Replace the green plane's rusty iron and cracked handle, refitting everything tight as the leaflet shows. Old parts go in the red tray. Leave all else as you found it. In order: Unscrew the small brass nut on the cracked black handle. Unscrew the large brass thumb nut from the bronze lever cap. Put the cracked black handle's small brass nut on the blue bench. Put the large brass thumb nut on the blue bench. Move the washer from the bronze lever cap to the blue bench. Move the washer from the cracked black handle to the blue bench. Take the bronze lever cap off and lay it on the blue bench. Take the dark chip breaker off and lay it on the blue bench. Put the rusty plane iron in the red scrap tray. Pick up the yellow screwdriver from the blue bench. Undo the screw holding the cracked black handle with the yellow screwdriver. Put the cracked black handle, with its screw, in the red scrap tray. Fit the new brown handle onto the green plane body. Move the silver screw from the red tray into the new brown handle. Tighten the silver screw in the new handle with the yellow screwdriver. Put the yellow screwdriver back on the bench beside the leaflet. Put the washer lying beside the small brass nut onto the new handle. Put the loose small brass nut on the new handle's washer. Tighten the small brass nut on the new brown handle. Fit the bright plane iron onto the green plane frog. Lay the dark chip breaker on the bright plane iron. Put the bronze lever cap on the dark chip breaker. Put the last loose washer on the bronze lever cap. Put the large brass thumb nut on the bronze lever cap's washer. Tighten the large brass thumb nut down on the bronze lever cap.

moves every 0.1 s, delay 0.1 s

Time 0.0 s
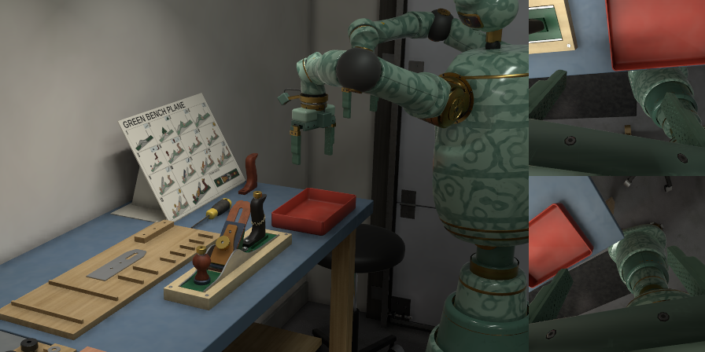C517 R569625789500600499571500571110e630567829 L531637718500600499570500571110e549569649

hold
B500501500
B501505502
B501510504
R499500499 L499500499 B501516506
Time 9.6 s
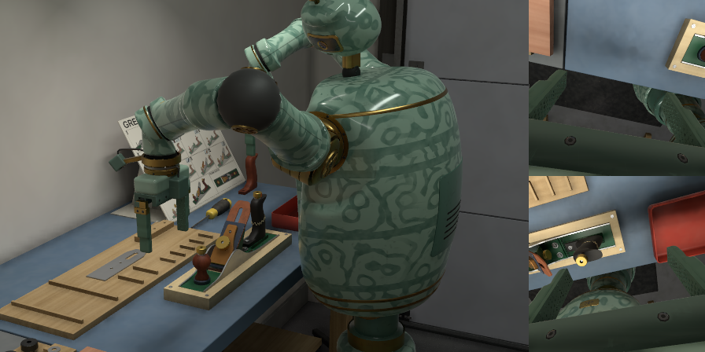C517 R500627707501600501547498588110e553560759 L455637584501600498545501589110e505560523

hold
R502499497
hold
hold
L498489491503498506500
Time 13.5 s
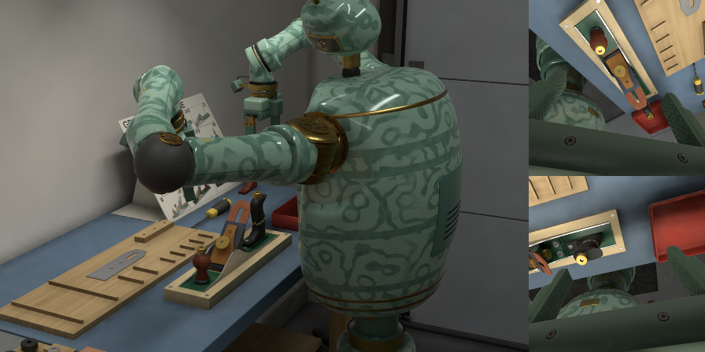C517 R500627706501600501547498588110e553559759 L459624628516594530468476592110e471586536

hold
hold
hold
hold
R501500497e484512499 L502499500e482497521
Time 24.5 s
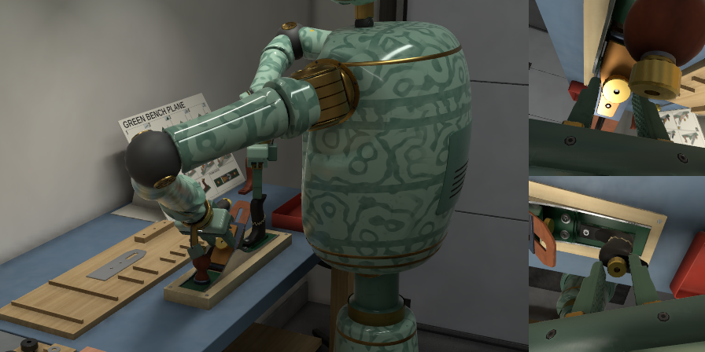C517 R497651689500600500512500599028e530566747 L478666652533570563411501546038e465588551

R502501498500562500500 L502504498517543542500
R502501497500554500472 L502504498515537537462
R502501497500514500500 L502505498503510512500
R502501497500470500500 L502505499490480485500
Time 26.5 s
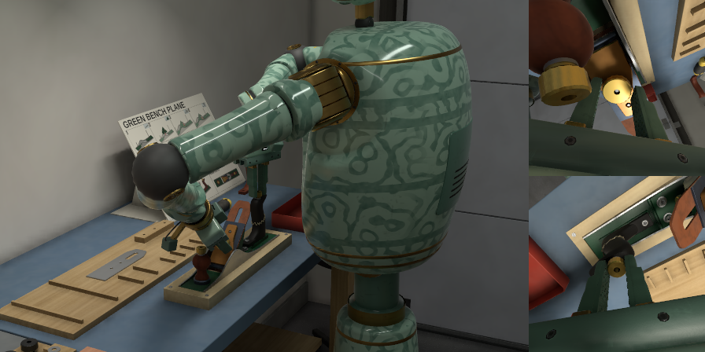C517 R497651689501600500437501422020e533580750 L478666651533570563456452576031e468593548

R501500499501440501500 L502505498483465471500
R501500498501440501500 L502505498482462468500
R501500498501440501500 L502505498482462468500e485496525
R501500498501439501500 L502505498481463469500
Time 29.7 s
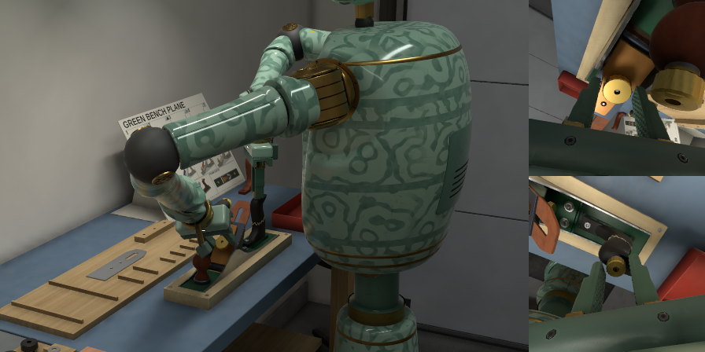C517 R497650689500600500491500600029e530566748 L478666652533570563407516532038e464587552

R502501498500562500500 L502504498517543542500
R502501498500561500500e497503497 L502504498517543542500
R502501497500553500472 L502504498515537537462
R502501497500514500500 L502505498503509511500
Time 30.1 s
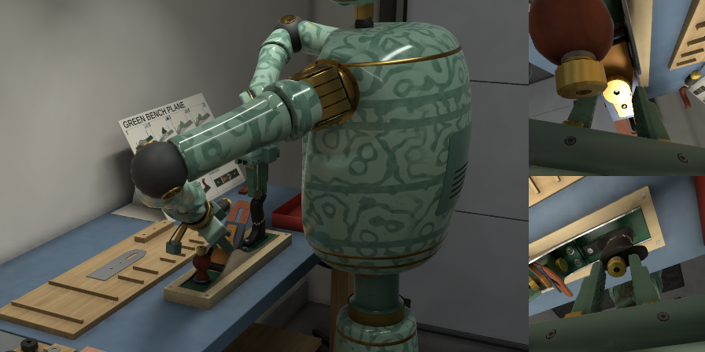C517 R497651689500600500569500572027e529561745 L478666651533570563447459574035e467592548

R502500497501470500500 L502504499490480484500
R502500498501445500500 L502504499483464470500
R502500498500440500500 L502505499481460467500e486495525
R502500498501439500500 L502505499481460467500e485493526
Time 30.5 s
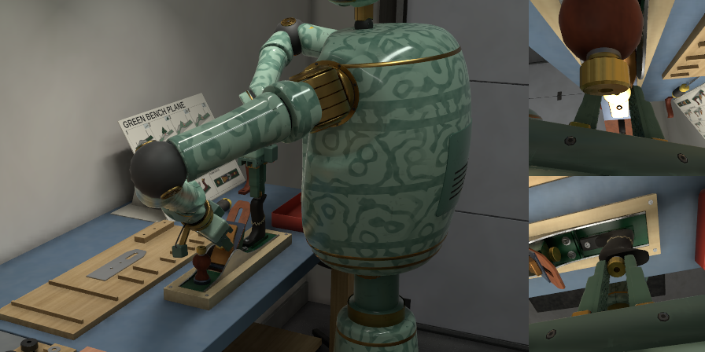C517 R497651689500600500534500594020e529563746 L478666651533570563420485558030e467592548

R502500498501440501500 L502505499481462468500
R502500498501440501500 L502505498481463468500
R501500498501440500500 L503504499483467472510e485493528
R501500498501440500500 L503505499496496500509e492506519
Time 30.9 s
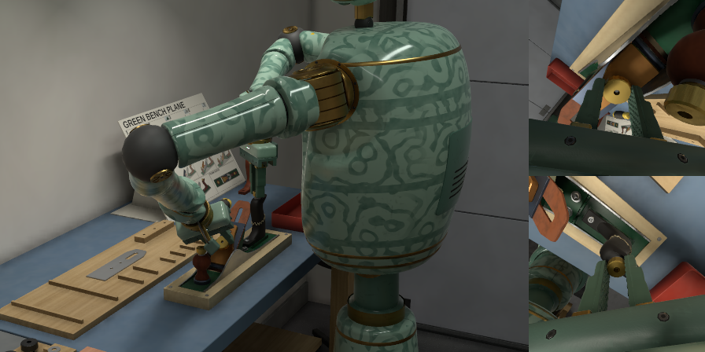C517 R497651689500600500450500587020e531568748 L478666651533569564410544500029e464586552

R501500498501440501500 L502505498509527528500
R501500498501440501500 L502506496515542542500
R501500498501440501500 L501505497517544544500
R501500498501440501500 L501505498517543543500
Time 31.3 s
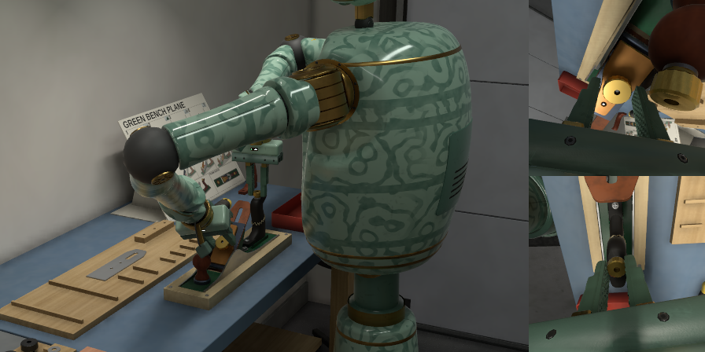C517 R497651689501600500402501519020e532574750 L478666651533570563407516532038e464587552

R501500498501440501500 L501505498517543542500
R501499498501440501500 L502504498517542542500
R501499498501440502500 L502504498515537537462
R501499498501440502500 L502505498503510512500
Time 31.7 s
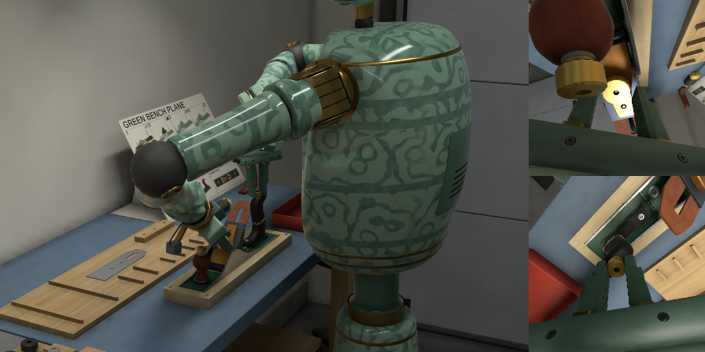C517 R497651689501600500422501438020e533578750 L478666651533570563446459574038e467592548

R502499498501439501500e504523500 L502505499490481486500
R502499498501440500500 L502505499483465471500
R502499498501440500500 L502505499482462468500
R501499498501439501500 L502505499482462468500e486497525
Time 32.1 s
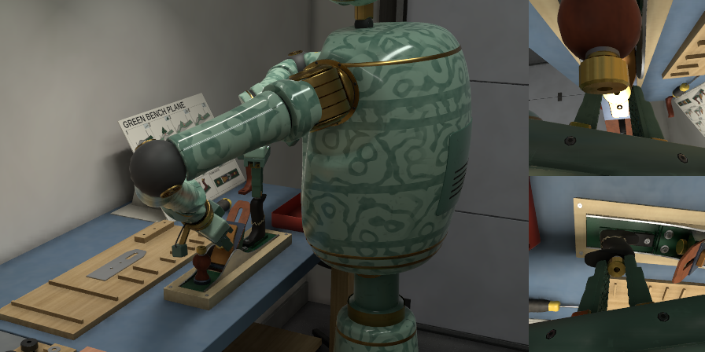C517 R497651689500600500497500400020e534584751 L478666651533570563421484559029e467591548

R501499498501440501500 L502505499482463469500e485495526
R501499498501440501500 L503505499482464470500e485494527
R501499498501444501500 L503504499483468472500e486495527
R501499498501464501500 L504504499489481484500e488498525
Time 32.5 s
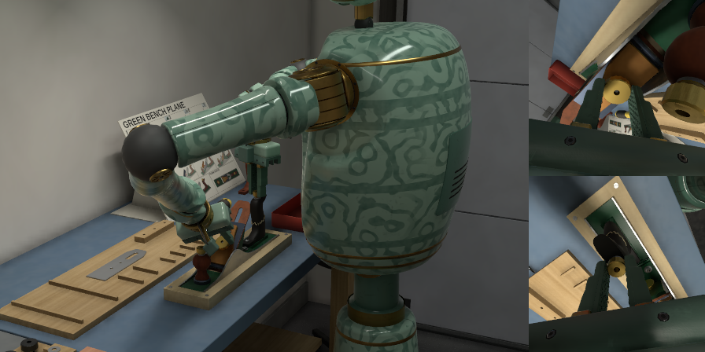C517 R497651689500600500574500432020e536589751 L478666651533569564409541502029e464586552

R501499498501486501500 L504504499495496498500
hold
hold
R501499498500524501510 L503505499506519521510e503527505
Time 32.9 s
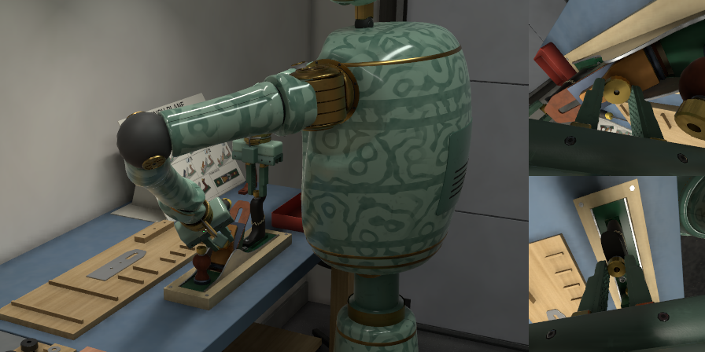C517 R497651689500600500587500450020e536591750 L478666651533570564415552488029e462581555

R501499498500548501509 L502505499513535536509
R502499498500560500500 L502505499516542542500
R502501498500560500500 L502505498516542542500
R502501497500560500500 L501505497517541541500
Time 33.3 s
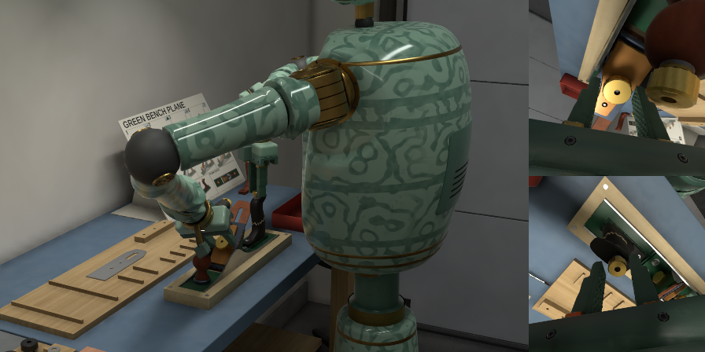C517 R497650689500600500539500408029e535588751 L478666652533570563407513534038e464587551

R502501497500561500500 L501505497517541541500
R502500497500560500500 L502504498517541541500
R502500497500560500500 L502504499514536536462
R502500497500560500500 L502504498502509511500
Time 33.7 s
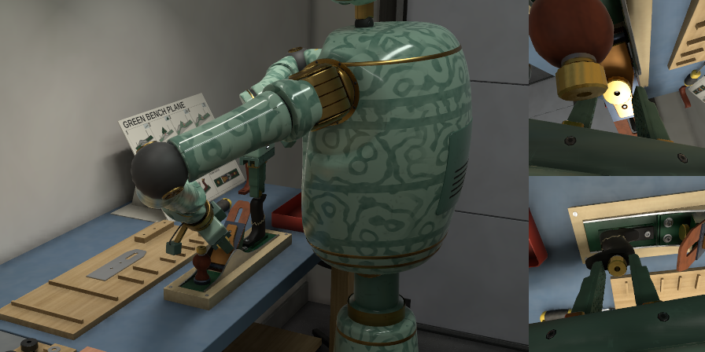C517 R497650689500600500455500411029e534582751 L478666651533570563447458574038e467592548

R502501497500560499500 L502504498489480484500
R501500498500560499500e497499497 L502504498483464470500
R502500498500560500500 L502504498481461467500
R503501498500561500500 L502504498481461467500e486496524
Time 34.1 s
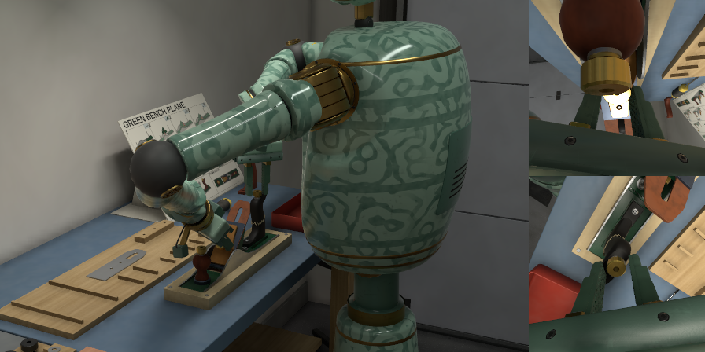C517 R497650689500600500403500476029e533577750 L478666652533570564420485558030e467592548

R502501497500561500500 L502505498481462468500e485495525
R502500497500561500500 L502504498481463469500e485494526
R502500497500560500500 L503504498484469474510e485493528
R503501497500561500500 L503504498496497500508e492505519
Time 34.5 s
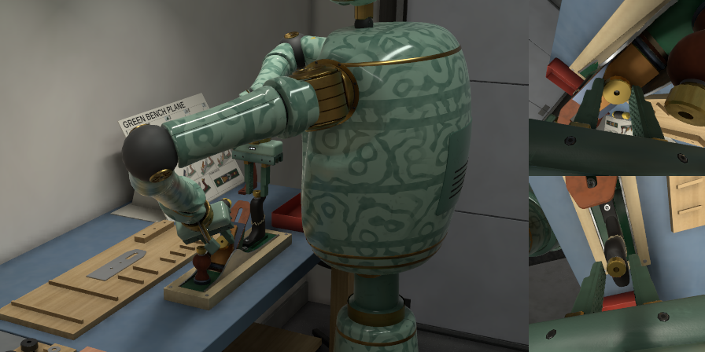C517 R497650689500600500418500558029e531572749 L478666651533570564410544499030e464586552

R503501497500561500500 L502505498509527528500e500520509
R502500497500561499500 L502505497515541541500e504528504
R502500497500561499500 L501505497517543543500
R502501497500562500500 L501505498517543543500
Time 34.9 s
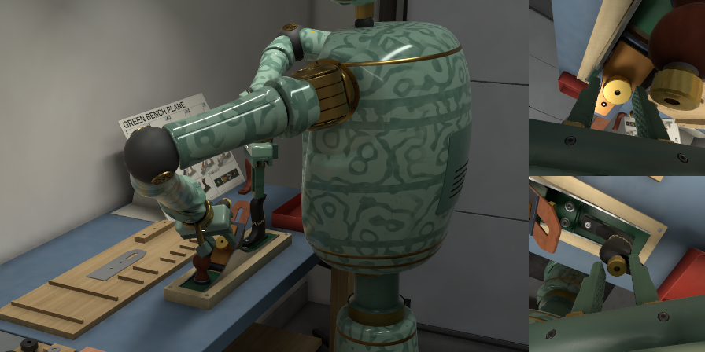C517 R497650689500600500491500600029e530567748 L478666651533570563407516532038e464587552

R502501498500561500500 L501505498517543542500
R502501497500561500500 L502504498517542542500
R502501497500554500472 L502504498515537537462
R502501497500514500500 L502504498503510512500
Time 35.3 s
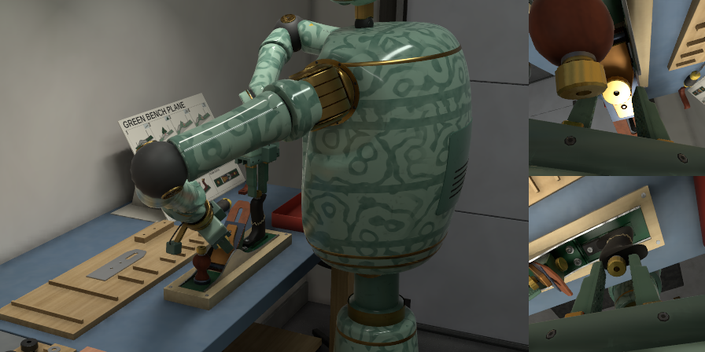C517 R497650689500600500569500572027e529560745 L478666651533570563446459574038e467592548

R502501497500470501500 L502505498490480484500
R502500498501446501500e504528510 L502505498483464470500
R502500498501440500500 L502505498481461467500
R502500498501439500500 L502505498481461467500e485496526
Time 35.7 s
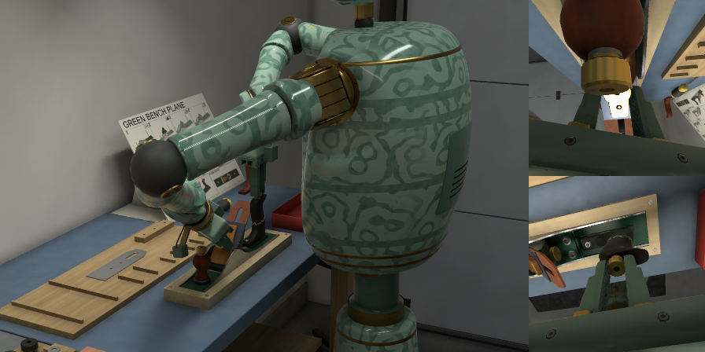C517 R497650689500600500534500594019e529562746 L478666651533570564419485557031e467591548

R502500497501440501500 L502505498481463469500e484495527
R501500497501440501500 L503505499481464469500e484494528
R501500497501440501500 L504504499483470474510e485494529
R501500497501440501500 L503505499496497500507e493508518
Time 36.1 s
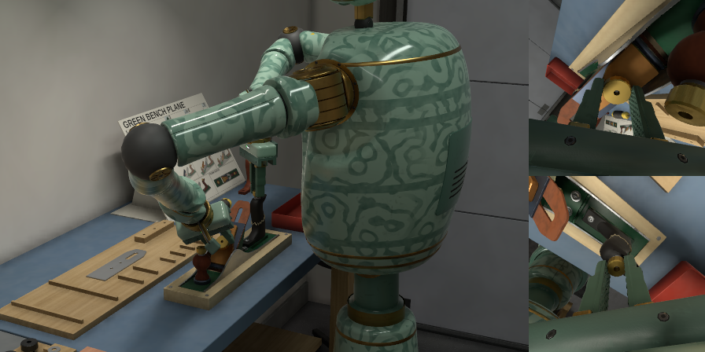C517 R497650689500600500451500587019e531568748 L478666651533569564410544499032e464585552

R501500497501440501500 L501505498509527528500
R502500497501439501500 L501506496516542542500
R502500497501439501500 L501505497517544544500
R502500497501440501500 L502505498517543543500
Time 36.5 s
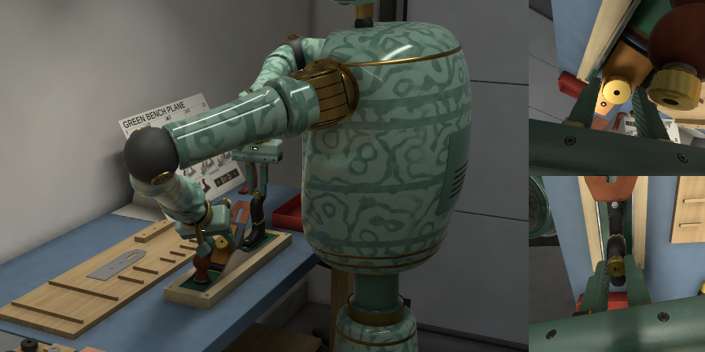C517 R497650689501600500402501519019e532574750 L478666651533570563407515532038e464587551

R502500497501440501500 L502504498517543542500
R502500497501440501500 L502504498517542542500
R502500497501439501500 L502504498515537537462
R502500497500440501500 L502505498503510512500
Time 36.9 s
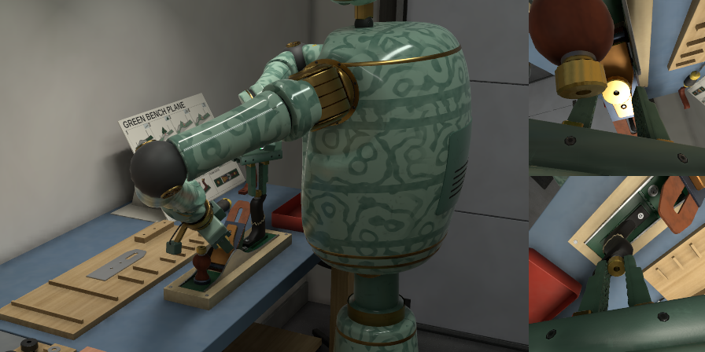C517 R497650689500600500422501438019e533578750 L478666651533570563446459574038e467592548

R502500497500440501500 L502505498491481486500
R502500498501440501500 L502505498484466472500
R502500498501439501500 L502505498482462468500
R502500498501439500500e504522498 L502505498481461467500e485496525
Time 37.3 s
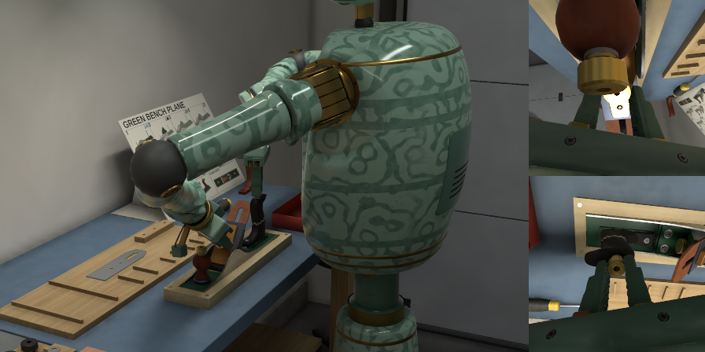C517 R497650689500600500497500400019e534583751 L478666651533570563421483559030e467591548

R502500498501440500500 L502505498481463469500e485494526
R502500498501440501500 L503505498481465470500e485494527
R502500498501444501500 L503504499483468472500e486495527
R502500499501464501500 L504504499488480484500e488499525
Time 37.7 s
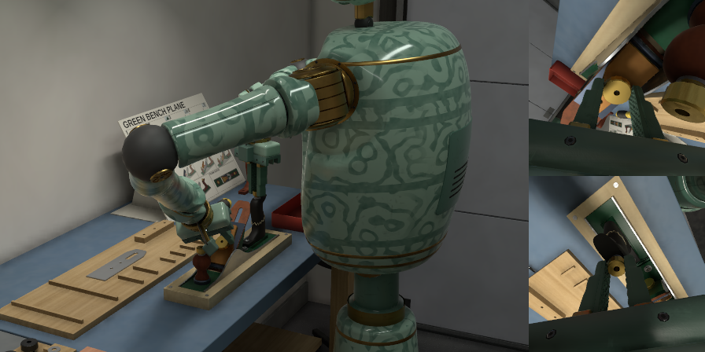C517 R497650689500600500574500432019e536589751 L478666651533569564409541503030e464586552

R502500499501486501500 L504504499495495498500e492506520
Le495511515
hold
hold
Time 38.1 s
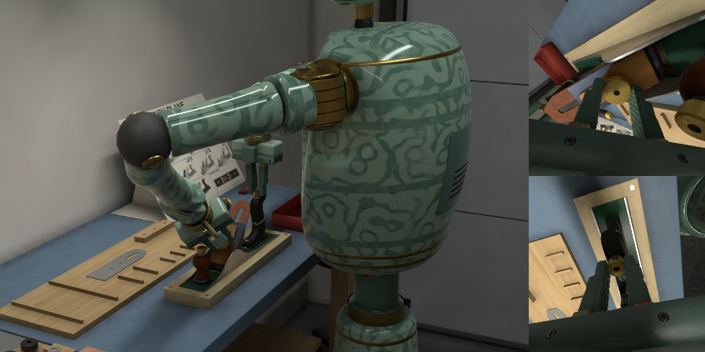C517 R497650689500600500587500450019e536591751 L478666651533569564415551488030e461581555

R503500499500500500500
hold
hold
hold
R502500499501525500510 L503505499506519521510
